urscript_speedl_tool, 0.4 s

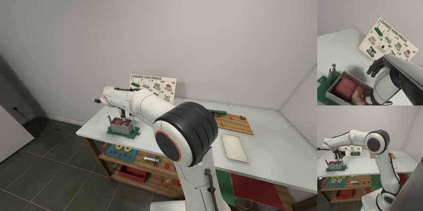R -207 528 579, -1 100 0, 25 0 97, 61, tips 21 26 176, 34 109 178, 9 109 178, -14 57 94, -31 56 85. Base. Camera 625, 0 59 81, 100 0 0

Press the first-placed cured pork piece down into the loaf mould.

speedl(in_tool([0.003, -0.007, 0.002, 0.00, 0.00, 0.00]), a=5)
rq_move(124)
set_thumb([0.004, -0.007, 0.000])
set_index([0.000, 0.000, 0.000])
set_middle([0.000, 0.000, 0.000])
set_ring([0.000, 0.000, 0.000])
set_little([0.000, 0.000, 0.000])
set_base([0.000, 0.000, 0.000])
